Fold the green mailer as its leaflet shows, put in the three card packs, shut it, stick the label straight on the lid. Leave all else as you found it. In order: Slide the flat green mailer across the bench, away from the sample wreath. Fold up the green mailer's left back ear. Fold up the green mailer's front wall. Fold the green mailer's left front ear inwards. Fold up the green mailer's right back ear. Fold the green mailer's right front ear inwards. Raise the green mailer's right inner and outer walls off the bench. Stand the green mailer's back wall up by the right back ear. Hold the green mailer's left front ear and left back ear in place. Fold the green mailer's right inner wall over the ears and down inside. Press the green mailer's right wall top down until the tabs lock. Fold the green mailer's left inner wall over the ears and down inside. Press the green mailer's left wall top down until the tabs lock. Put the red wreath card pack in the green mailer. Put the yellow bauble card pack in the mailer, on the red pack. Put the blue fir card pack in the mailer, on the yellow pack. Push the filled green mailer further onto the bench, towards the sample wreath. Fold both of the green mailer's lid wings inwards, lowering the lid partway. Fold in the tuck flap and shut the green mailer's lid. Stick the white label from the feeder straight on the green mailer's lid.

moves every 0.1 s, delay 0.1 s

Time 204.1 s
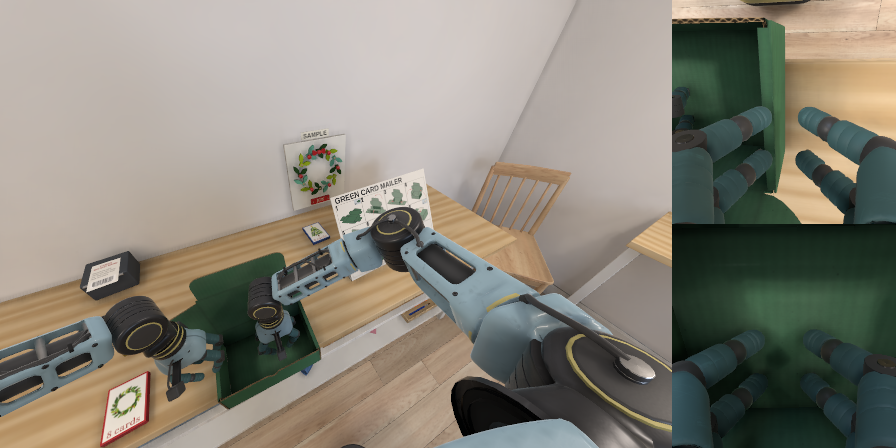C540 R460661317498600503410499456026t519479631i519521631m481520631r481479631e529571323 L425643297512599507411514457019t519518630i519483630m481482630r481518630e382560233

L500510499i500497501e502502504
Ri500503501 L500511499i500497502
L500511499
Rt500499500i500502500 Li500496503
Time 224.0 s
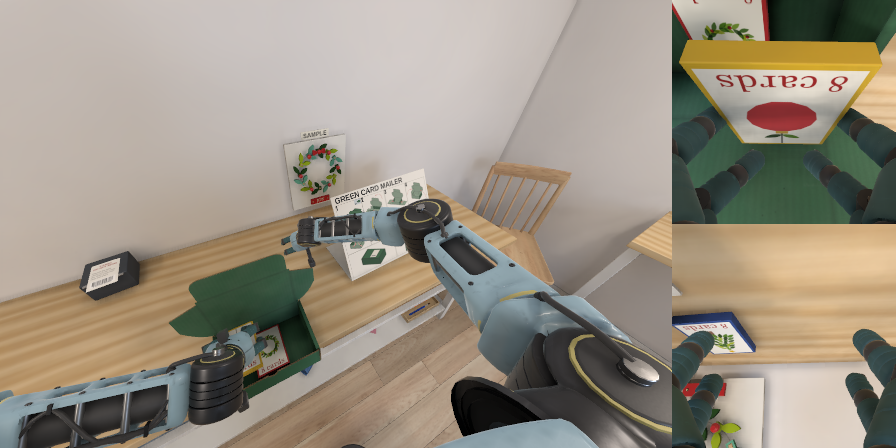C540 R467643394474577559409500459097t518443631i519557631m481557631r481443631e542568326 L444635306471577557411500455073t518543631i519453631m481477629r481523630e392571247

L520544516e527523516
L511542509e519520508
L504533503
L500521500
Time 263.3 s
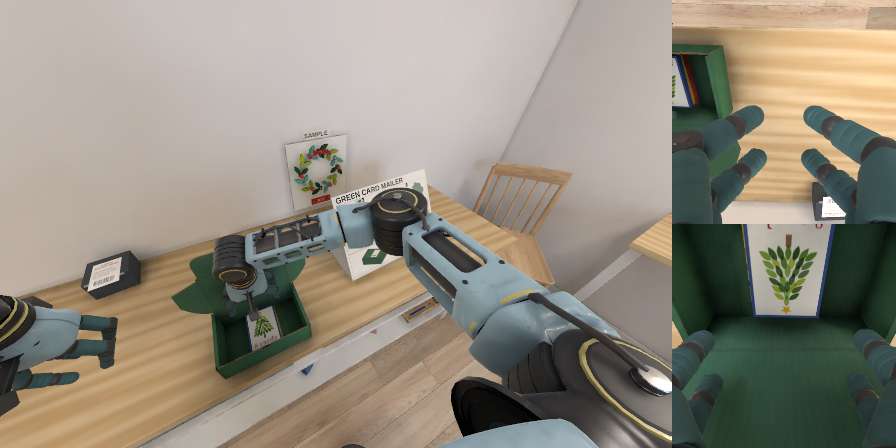C540 R445631332488596525411500455097t518443631i519557631m481557631r481443631e527561324 L400598285494599513411500454027t519521631i519478631m481479631r481522631e376552207

L502498500
R502498499500499500500t500505500i500496500m500496500r500504500 L502498500500501500500
R509492499500493501500t500512500i500489500m500488500r500512500 L502500506501507500500
R518485498500485501500t500512500i500489500 L502503513502515500500
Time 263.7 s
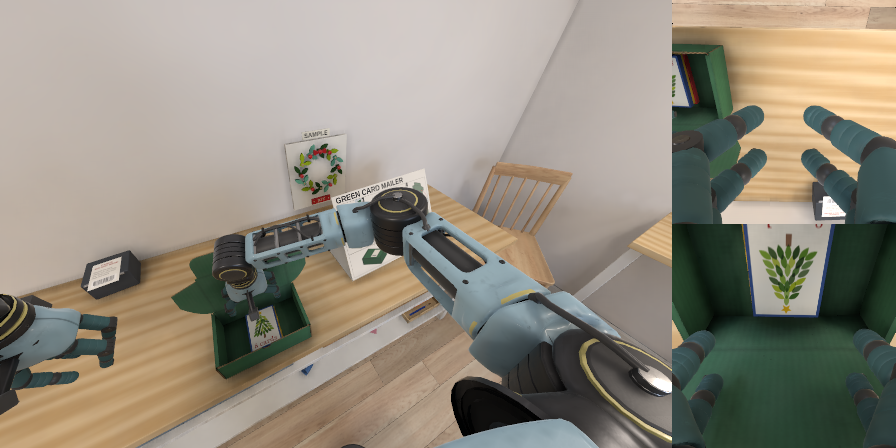C540 R446630332488596524411500454092t518446631i519555631m481555631r481445631e528560324 L400598285494599513411500455027t519521631i519478631m481479631r481522631e376552208

R525480497500480501500t500512500i500489500m500489500r500511500 L503504518503521499500
R527479497500477501500t500512500i500489500m500489500r500511500 L504504520503523499500
R526479497500477501500t500512500i500489500m500489500r500511500 L503505519504523499500
R525480499501477501500t500512500i500489500m500489500r500511500 L502505519504523499500
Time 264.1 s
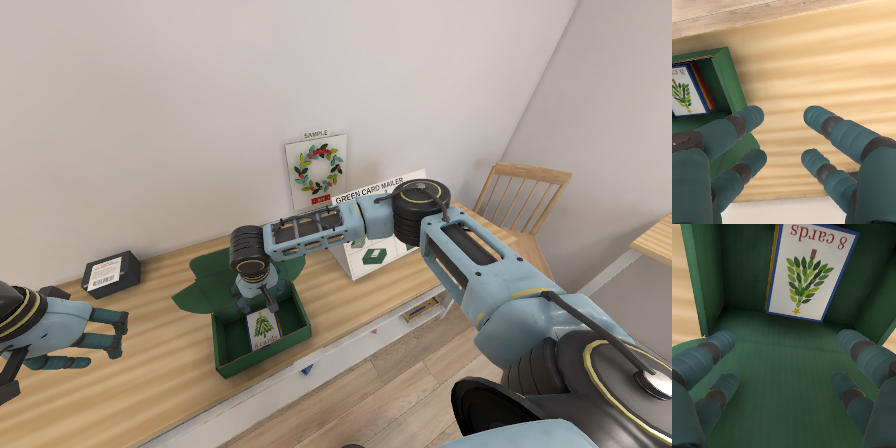C540 R452625331481596521423499437066t518460631i519543631m481543631r481457631e537558327 L401599291498599516403502475027t519521631i519478631m481479631r481522631e376553210

R525480502501477501500t500512500i500489500m500488500r500512500e535489502 L502505519504523499500e500503507
R525481504500477501500t500510500i500488500m500488500r500512500e535491501 L503505519504523499500
R525482508500477501500t500505500i500488500m500489500r500511500e534492499 L503504520504523500500e502498508
R525484510500477501500t500503500i500494500m500494500r500506500 L503504520504523500500e502504516
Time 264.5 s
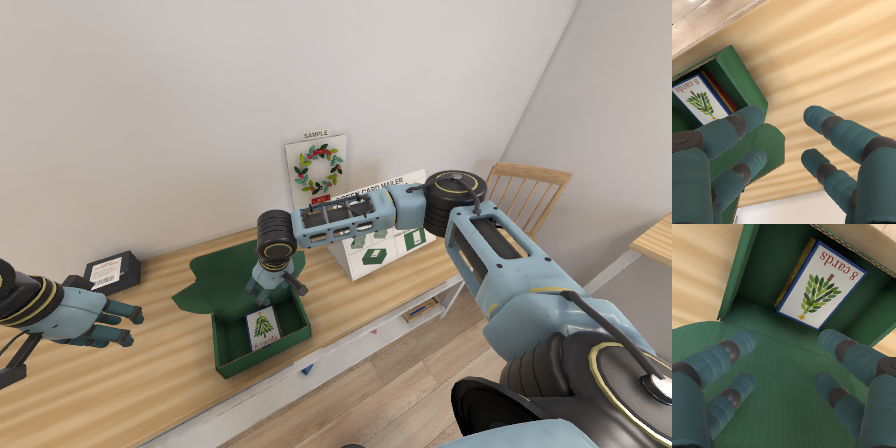C540 R461618331474595516444499417039t518475631i519530632m481529631r481471631e551555328 L401602298505598520400505504027t519521631i519478631m481479631r481522631e376554214

R525484513500477501500i500498499m500498499r500502499 L502505519503523500500
R525484516500477501500t500506499i500493498m500493498r500507498 L502504519503523499500
R525485519500477501500t500501500i500497500m500498500r500502500 L502505519504523499500
R524486522500477500500 L502505520504523499500
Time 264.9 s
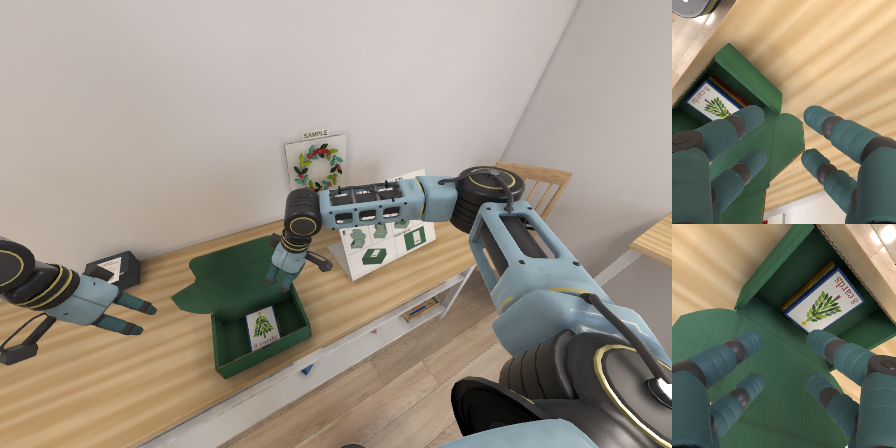C540 R469612336469595508470498405027t518479631i519523631m481523631r481478631e562552326 L402603305512597521405505532027t519521631i519478631m481479631r481522631e377555219

R520488524501477500500 L503505520504523499500
R516491524501476501500 L502505520504523499500
R511494524501476501500 L502505519504523499500
R506496524501477501500 L502505519504523500500
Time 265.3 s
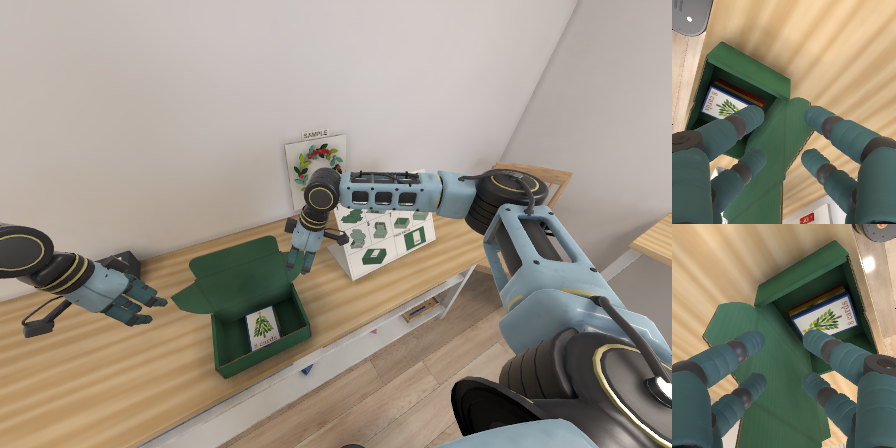C540 R476608344468595499498499400026t518479631i519521631m481522631r481479631e568553325 L403605313520596521419504558027t519521631i519478631m481479631r481522631e378557226

R500499524501477501500 L502505519504523500500
R496502525501477501500 L502505519504523499500
R492504526500477501500 L501505519503523499500
R491505527501478501500 L501505519503522499500e514501526
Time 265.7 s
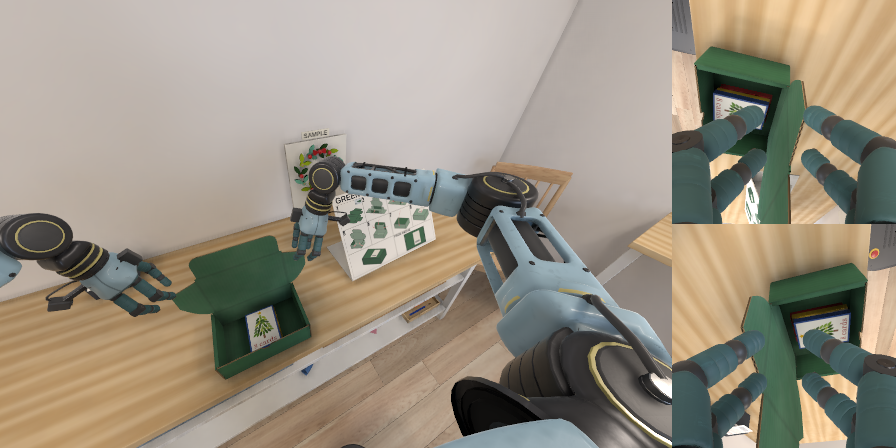C540 R477608353468594490527499404026t518479631i519521631m481522631r481479631e565555326 L404607320527595518439502579027t519521631i519478631m481479631r481522631e382559233

R493504519501484501500 L501503513503515500500
L502501506502508500500
hold
hold
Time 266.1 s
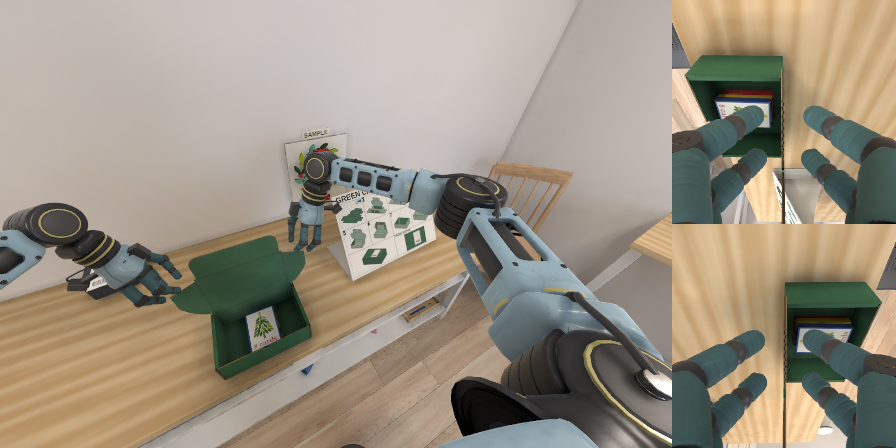C540 R475609360470594483546499411026t518479631i519521631m481522631r481479631e556556327 L404609325531594514457501590027t519521631i519478631m481479631r481522631e385559239

hold
R497511497500501500500t500505500i500495500m500495500r500505500e496502500 L504511501500499500500t500495500i500505500m500505500r500495500
R494522495500502500500i500494500e495506500 L507521503r500494500
R493526494500502500500t500505500i500494500m500495500r500505500e492508501 L509526503500499500500t500494500i500505500m500505500r500494500
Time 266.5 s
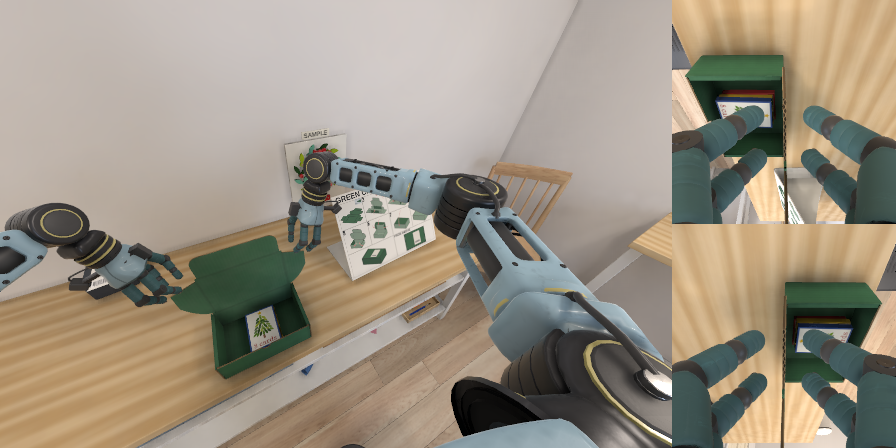C540 R474610360470594484546500411024t518480631i519520631m481521631r481479631e556557327 L404610325531594515457500590025t519520631i519479631m481480631r481521631e385560240

R494523494500502500500t500505500i500494500m500495500r500505500 L508522502500499500500t500494500i500506500m500505500r500494500
R496515495t500505500i500494500m500495500r500505500 L507516501t500494500i500505500m500505500r500494500
R498510496t500505500i500494500m500495500r500505500 L505509500t500494500i500506500m500505500r500494500
Rt500505500i500494500m500495500r500505500 Lt500494500i500506500m500505500r500494500
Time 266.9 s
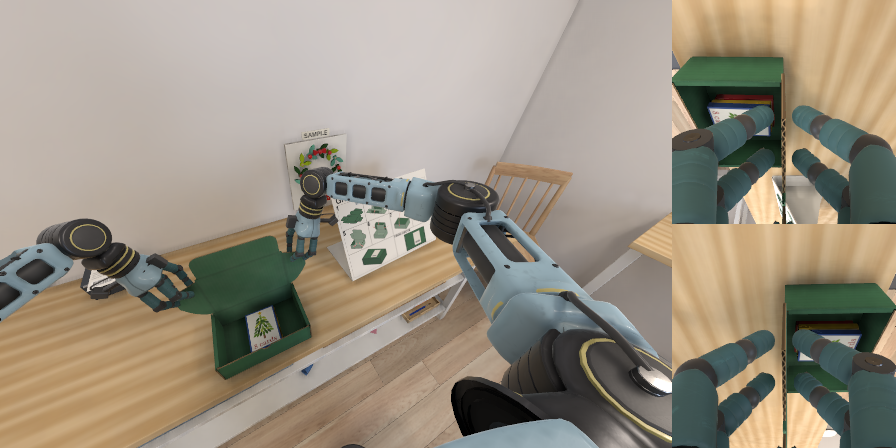C540 R472618358469594484544500410010t518487631i519513631m481515631r481486631e555559327 L407618326531594514456501590010t519512631i519486631m481486631r481513631e387563241

Rt500505500i500494500m500495500r500505500 L501501499t500494500i500506500m500505500r500494500
Rt500506500i500495500m500495500r500505500 Lt500495500i500506500m500505500r500494500
Rt500501500i500499500m500495500r500505500 Lt500499500i500501500m500505500
Rt500504498i500493497m500495498r500505498 Lt500494497i500508496m500507497r500493496
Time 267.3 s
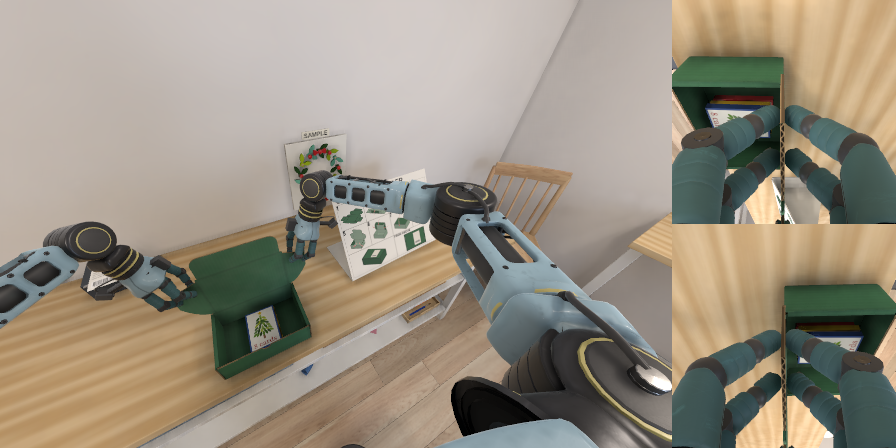C540 R472620358469594485544500410000t518492632i519508632m481509631r481491631e554560327 L408619327531594515456501590000t519507632i519491632m481491631r481507632e387564242

R501500497500503500500t500512493i500481489m500483491r500516491 L501500497500497501500t500487493i500520489m500518490r500481489
R504500490503519501500t500519489i500471481m500474483r500526483 L505501491503481502500t500480488i500530481m500528482r500472481
R507500480506537503500t500521488i500469479m500471481r500528481 L511501482506463503500t500480487i500531480m500529480r500471480
R508501471507553506500 L518502476509447502500t500480488i500530480m500529481
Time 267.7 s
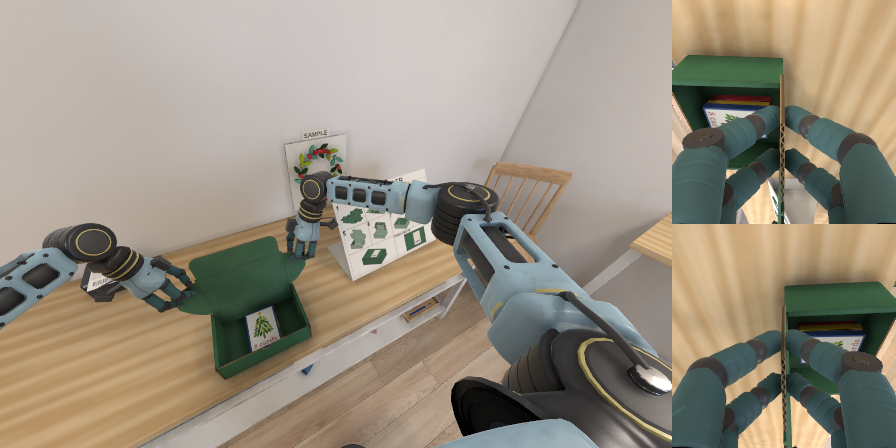C540 R472620357468594487538500407000t518493631i519506631m481507631r481494631e557560326 L408620326529594517450500586000t519505631i519492631m481492631r481506631e386564239

R506503466506562509500r500527482 L523503475511438500500r500472481
R500504467505566512500i500470480e514502496 L527505479513435497500i500529481
R495505469504567514500e493505501 L528506484514435495500
R491505473504563515500e477510505 L528507490514438494500
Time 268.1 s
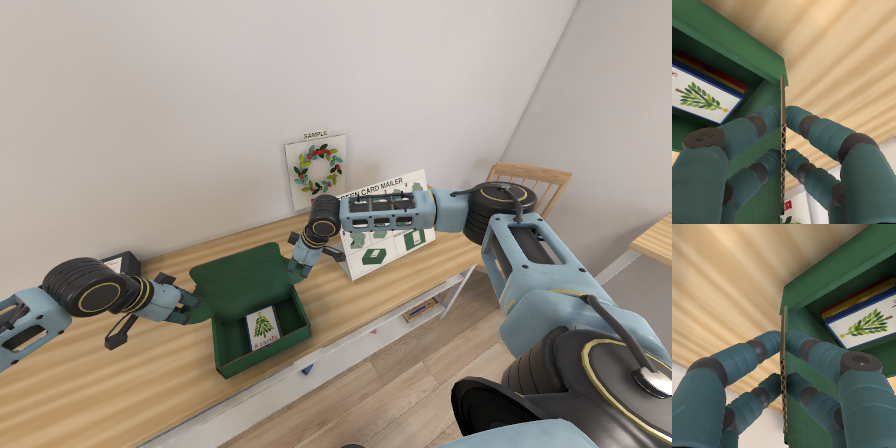C540 R473621348464591521469509405000t518493631i519506631m481507631r481494630e568558325 L414620319505591542406490533000t519505631i519493631m481493631r481505631e379564227

R489505478504557516500e467514506 L526507494515444493500
R491505482504546515500 L522507496515455494500
R493505485506534514500 L517507496514467496500
R500508486511519512500 L513510492515482501500
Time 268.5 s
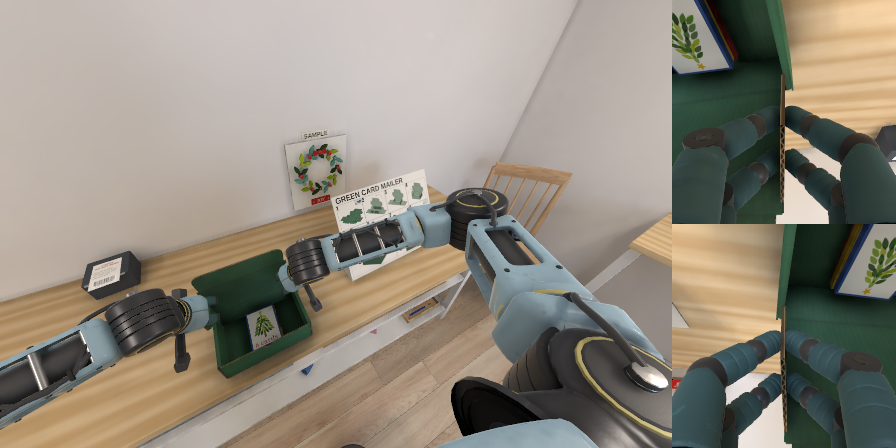C540 R471623340473583549414502449000t518493631i519506631m481507631r481494630e559563327 L422623316478583551407498464000t519505630i519493631m481493631r481505631e382570232

R505512485516507510500 L510514487518494507500e503515497
R508515484519500510500 L509517484519500510500
R508516484520499510500 L508519484520501511500
R507518486521499510500 L507520486520501510500
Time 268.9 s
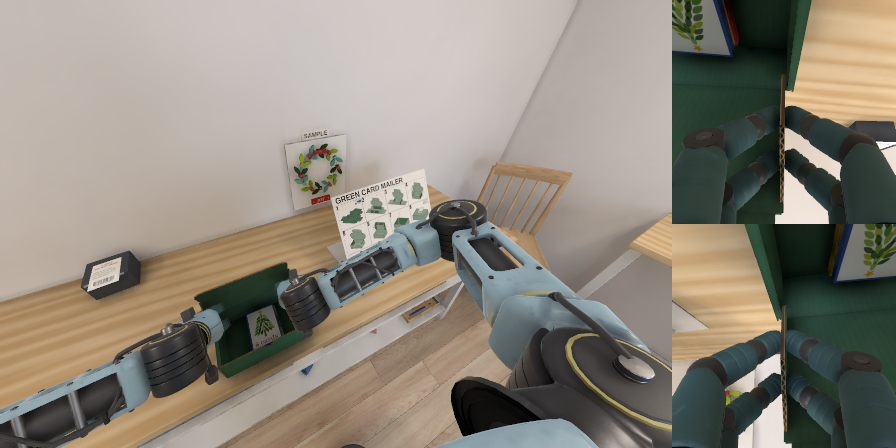C540 R471627335471570565407497463000t518493631i519506631m481507631r481494630e556569326 L425626313466570563413503450000t519505630i519493631m481493631r481505631e384575233

R506519487521500510500e489524494 L507521487520501510500
R505518488519500509500 L506521489519500509500
R504516490517500508500 L505519491517500508500
R503512492513500507500 L503516493513500507500
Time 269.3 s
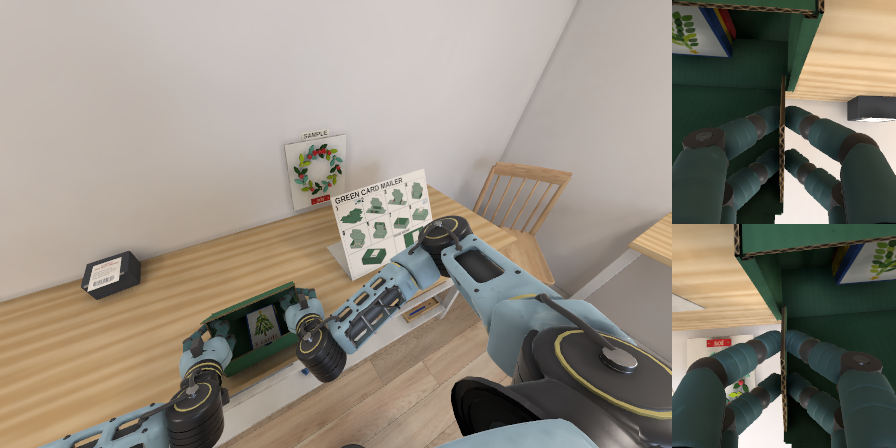C540 R473633331464548580408495461000t518493631i519506631m481507631r481494630e553578324 L427632309459548578413504452000t519505630i519493631m481493631r481505631e386584230

R502509494510500505500 L503512495510501505500
R501505497506500503500 L502508497
hold
L501502499500500501500
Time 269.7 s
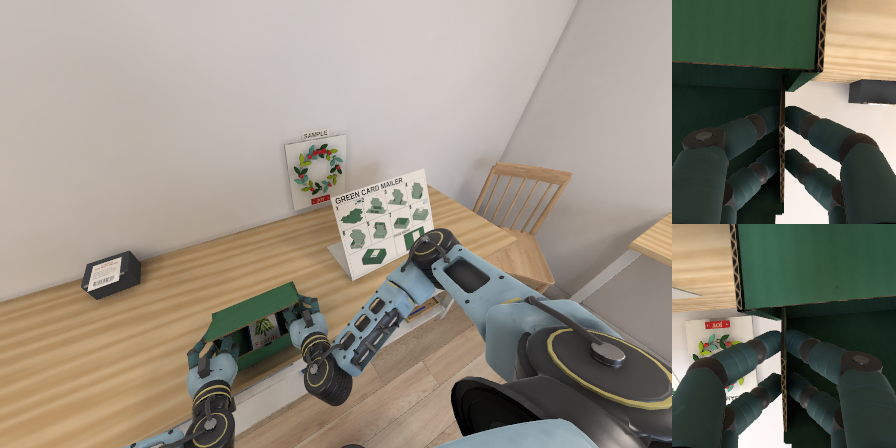C540 R474637329461534586408494461000t518493631i519506631m481507631r481494630e550583322 L428636307457534584412506453000t519505630i519493631m481493631r481505631e389589229

L501501500
hold
L500500499500500500500
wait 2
L501500499
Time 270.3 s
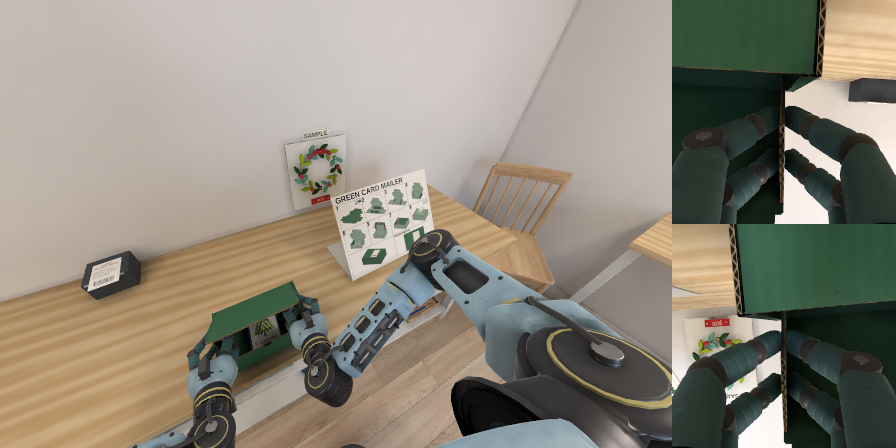C540 R474637329461534586408494461000t518493631i519506631m481507631r481494630e550583322 L428636307457533584412506453000t519505630i519493631m481493631r481505631e389589229

L500499499500500500500
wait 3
Lt500482490i500528482m500528482r500473482
Lt500491496i500514493m500514493r500486493
Lt500501500i500499500m500499500r500501500
Lt500503500i500497500m500497500r500503500
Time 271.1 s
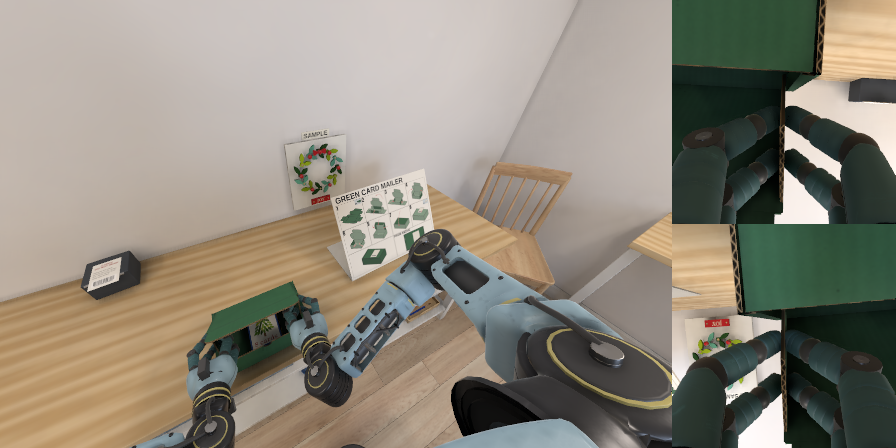C540 R474637329461534586408494461000t518493631i519506631m481507631r481494630e550583322 L428636307457534584412506453000t519506631i519492631m481492631r481506631e389589229

Lt500504500i500496500m500496500r500504500
Lt500508500i500492500m500493500r500509500
Lt500508500i500494500
Rt500520489m500471481 L501500499t500507499m500497500
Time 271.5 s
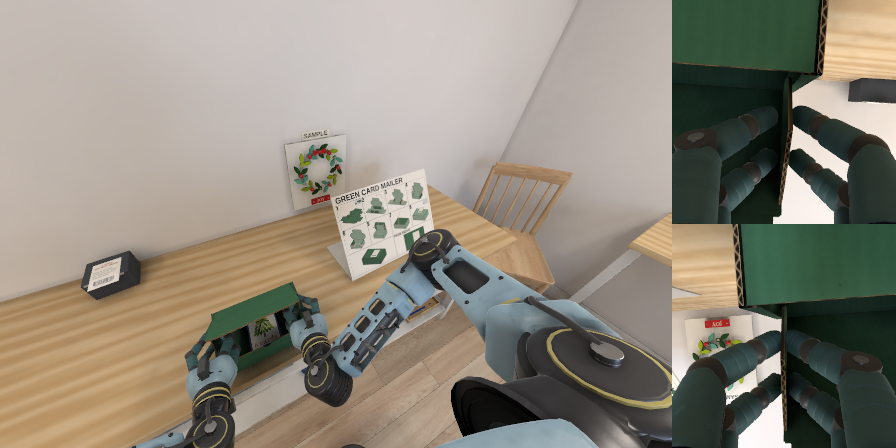C540 R474637329461534586408494461000t518493631i519506631m481507631r481494630e550583322 L428636307457534584412506453013t519515631i519485631m481485631r481514631e389589229

Lt500502500i500499500r500502500
L503499496t500501500i500498500m500498500r500503500
L505498492i500498500
L510494483499500501500
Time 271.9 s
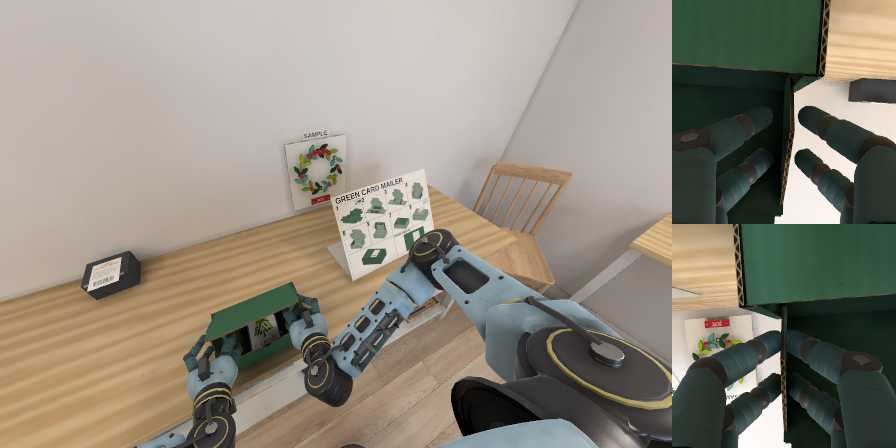C540 R474637329461534586408494461000t518493631i519506631m481507631r481494630e550583322 L429636306457534584412506453018t519517631i519484631m481483631r481517631e389589229

L515490472t500499500i500501500m500501500r500499500
L519488469495504507500t500495500i500505500m500505500r500495500
L521489473488509516500e501497507
L521491481481514525500t500495500i500505500m500505500r500495500e503492517
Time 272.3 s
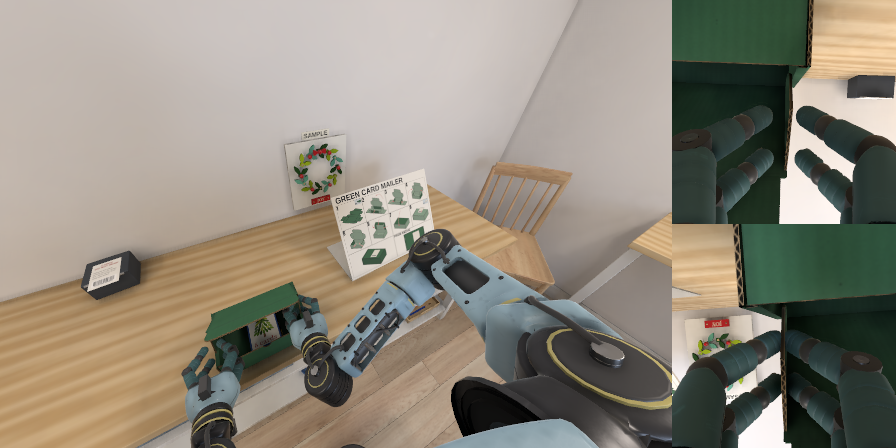C540 R474637329461534586408494461000t518493631i519506631m481507631r481494630e550583322 L434633297458535584411500455013t519515631i519485631m481485631r481515631e389590227

L521491488477516529500t500495500i500505500m500505500r500495500e504490523
L521488494476518529500t500495500i500505500m500505500r500495500e506487526
L523484499476520528500t500495500i500505500m500505500r500495500
L524482503476521527500t500495500i500505500m500505500r500495500
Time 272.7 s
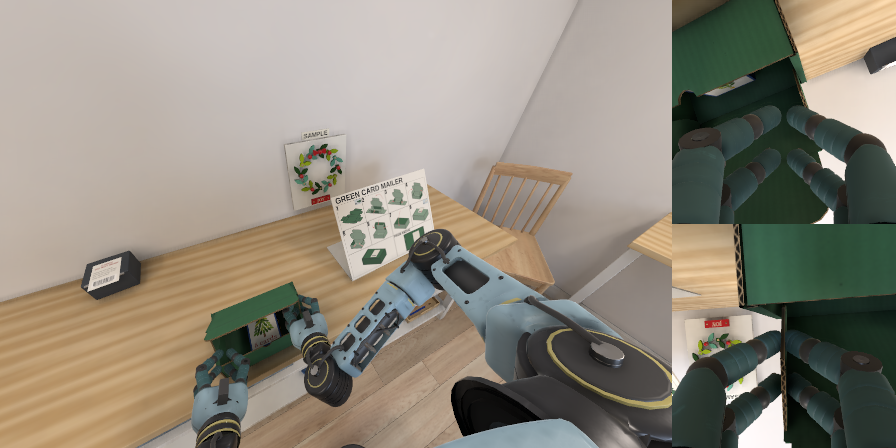C540 R474637329461534586408494461000t518493631i519506631m481507631r481494630e550583322 L441630293461544581411460479002t519509631i519491631m481491631r481510631e390587234

L525481506476521526500t500499500i500501500m500501500r500499500
L525480507475521526500t500494498i500510496m500510496r500490496
L526478508475521526500t500487493i500521489m500521489r500479489
L524475509475521525500t500480489i500529481m500529481r500471481
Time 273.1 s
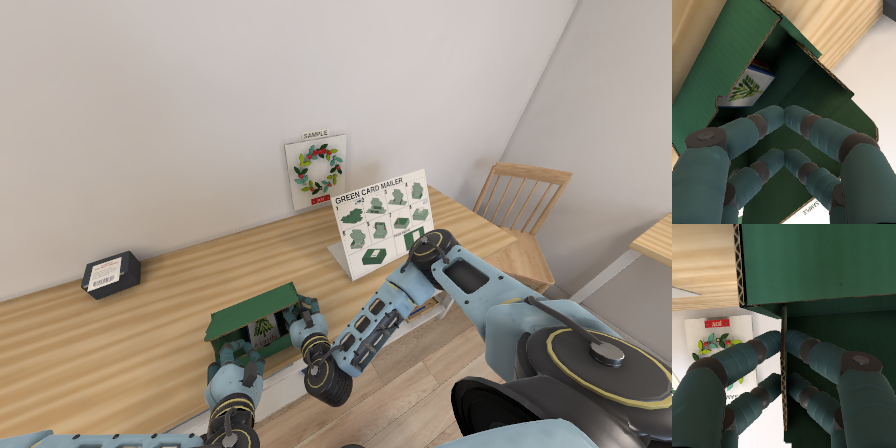C540 R474637329461534586408495461000t518493631i519506631m481507631r481494630e550583322 L450623295466556576429432517000t519506631i519494631m481494631r481506631e394580245

L522473510474522522500t500487493i500520488m500520488r500480488
L517470513474521517500t500494497i500510495m500510495r500490495
L511467518474519512500t500499499i500503498m500503498r500498498
L507472517480514506500t500500499i500503498m500503498
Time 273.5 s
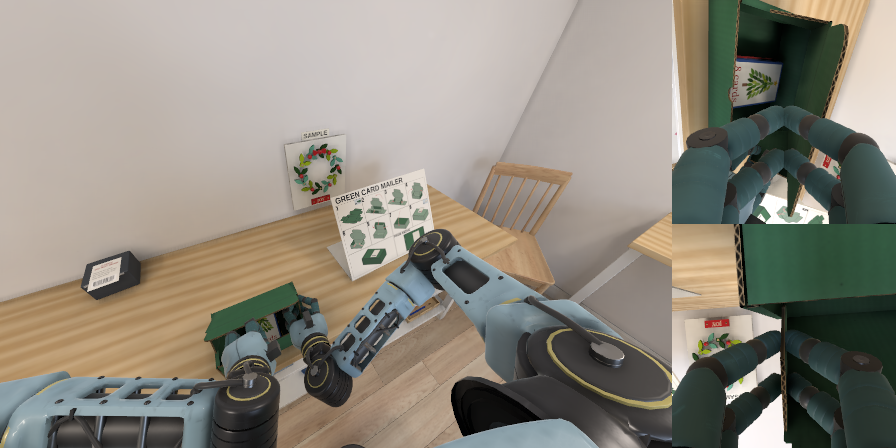C540 R474637329461534586408495461000t518493631i519506631m481507631r481494630e550583322 L457614299468569565457429555000t519505630i519494631m481494631r481506631e399571255

L503483510489508502500i500503498m500503498
Rm500471480r500526483
hold
Lr500497499
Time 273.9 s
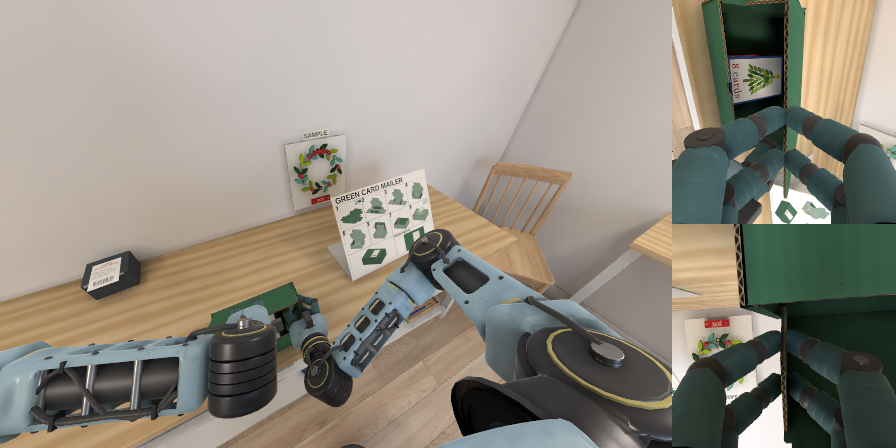C540 R474637329461534586408495461000t518493631i519506631m481507631r481494630e550583322 L459608303471577557466436569000t519507630i519494630m481494630r481507630e400565257

hold
L498503501
L494507503500501500500
L493508505
L494506504
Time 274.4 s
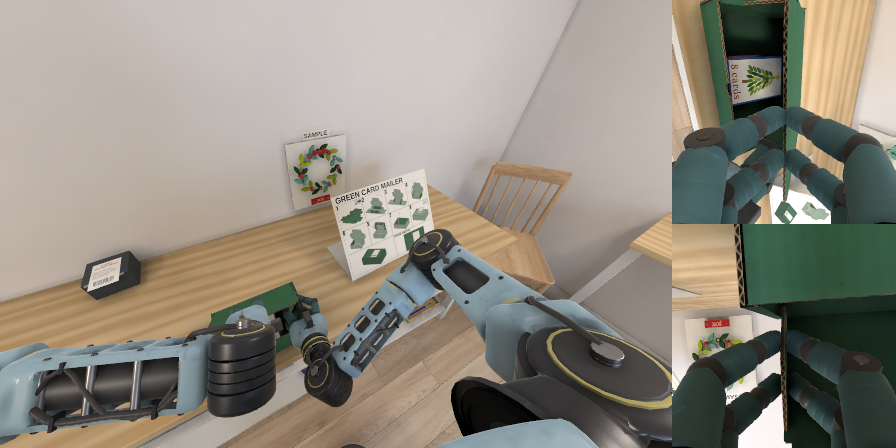C540 R474637329461534586408495461000t518493631i519506631m481507631r481494630e550583322 L458609304471577558466436569000t519507630i519494630m481494630r481507630e399565256

L498506500501500501500
L502508496503500502500
L504512492504500502500t500496499i500505498m500505498r500494497
L504514491505500502500
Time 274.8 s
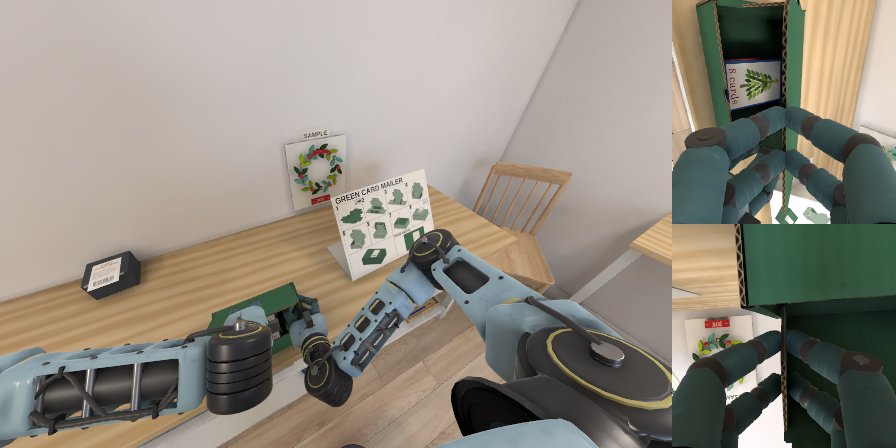C540 R474637329461534586408495461000t518493631i519506631m481507631r481494630e550583322 L457612304471576559467435568000t519506630i519495629m481496630r481506630e399566256

L504516491505500502500i500505498m500505498
L504517492505500503500m500506498r500493498
L503514494504500502500t500496499i500505498
L502509496
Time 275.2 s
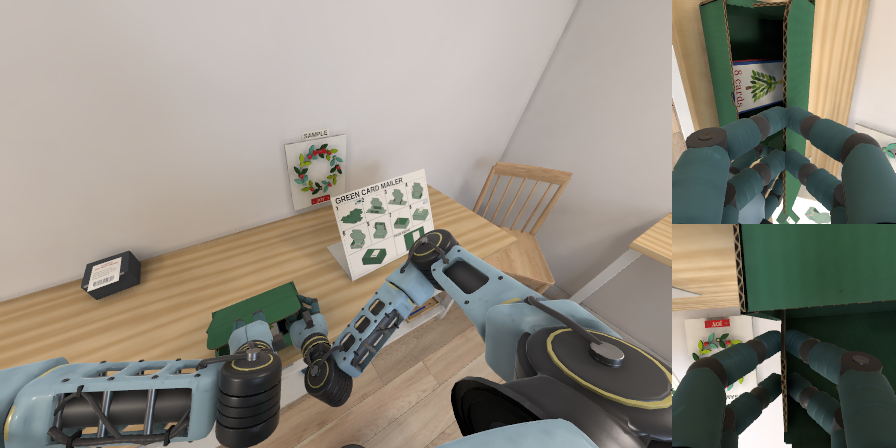C540 R474637329461534586408495461000t518493631i519506631m481507631r481494630e550583322 L458617302469571563469430564000t519506630i519496629m481496630r481506630e400569257

Li500504498
Lt500495498i500505498m500505498r500493497
hold
Rt500519490i500472482m500472481r500525484
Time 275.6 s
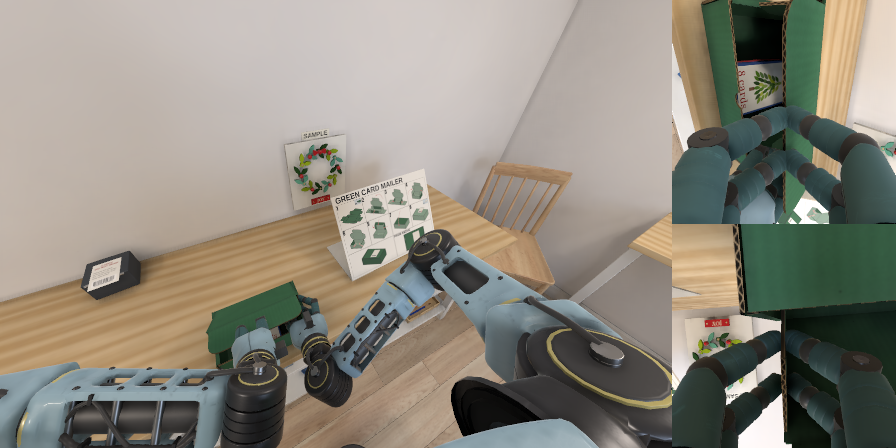C540 R474637329461534586408495461000t518493631i519506631m481507630r481494630e550584322 L458618301468569565469428562000t519506631i519497629m481497629r481506630e401570257

Rt500509496i500485493m500485493r500513494
Rt500499500i500501500m500501500r500499500 Li500505498
Rt500498500i500502500m500502500r500498500
Rt500496500i500504500m500504500r500496500
Rt500493499i500509499m500507499r500493499
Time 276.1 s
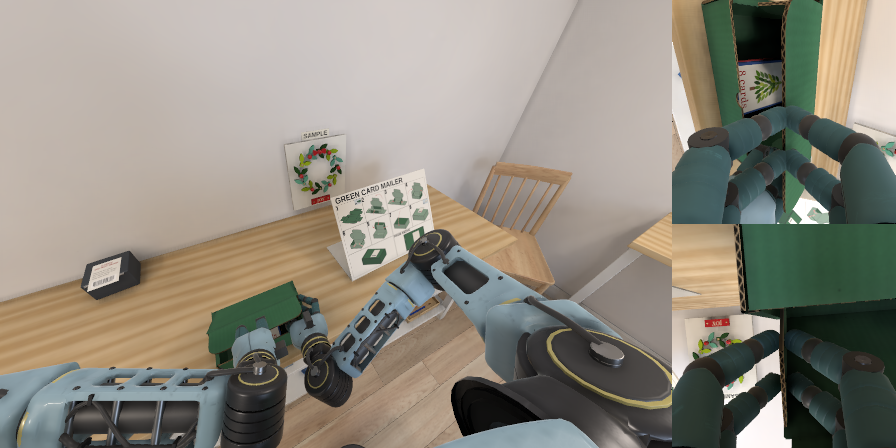C540 R474637329461533586408494461001t518490631i519508631m481509631r481491631e550583322 L458619301468569565469428562000t519505630i519497629m481498630r481505630e401570257

Rt500493500i500508500m500507500r500492500
Rt500495499i500505500m500505500r500495500 L500500499
Rt500498500i500503500
R502499496t500499500i500503500m500503500r500497500
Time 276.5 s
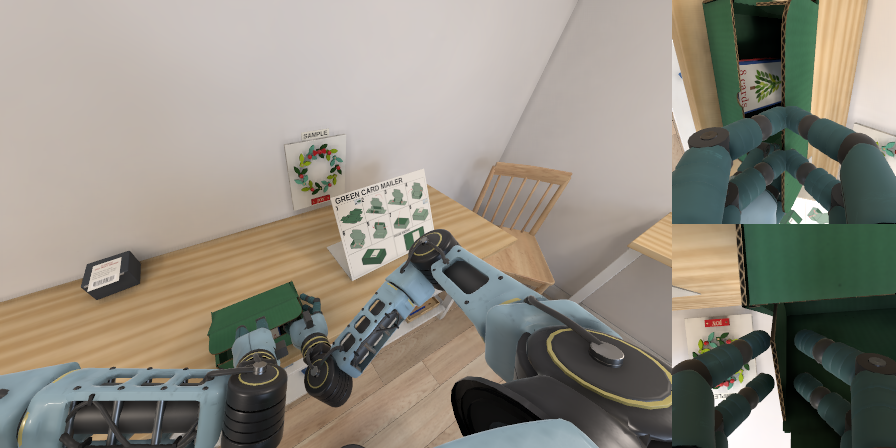C540 R474637329461533586408494461016t518483631i519516631m481516631r481484631e550583322 L458619301468569564469428562000t519505630i519497629m481497630r481505630e401570257

R504497491m500502500
R509493481
R513489471e507510495
R525490477e527513492
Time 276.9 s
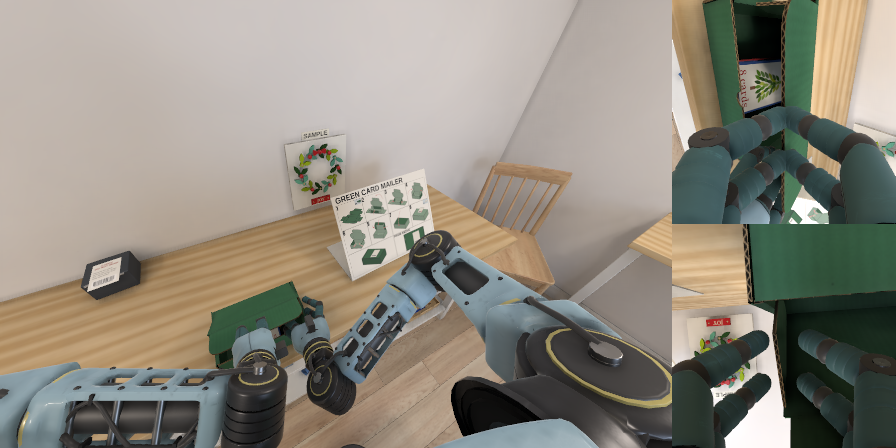C540 R476635325461534586408494461019t518482631i519518631m481518631r481482631e551584322 L458619301468570564469428562000t519505630i519497629m481497630r481505630e401570257

R540497497e548504492
R546501515499500499500
R541502523496500497500
R526498526489499493500
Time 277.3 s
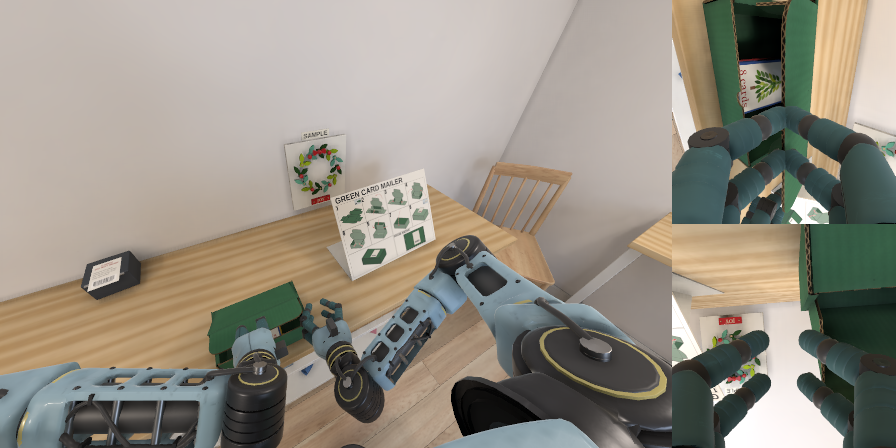C540 R489634325461535585408495460020t518482631i519518631m481518631r481482631e564585319 L458619301468569564469428562000t519505630i519497630m481496630r481505630e401570257

R509492528480498489500
R496488530473498486500
R488485529470498484500e507459508
R485484528470497484500e495461510 Le500496501
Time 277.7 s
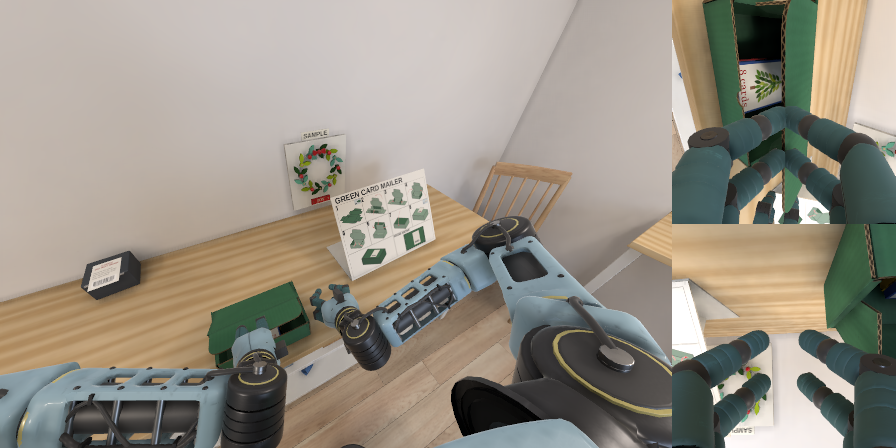C540 R492633335466560573409498460020t518482631i519518631m481518631r481482631e577573319 L458619301468569564469428562000t519505630i519497630m481495631r481507631e401570257

R483484528469497484500
R479486528469497485500
R474489527470497487500
R466495525472497494500
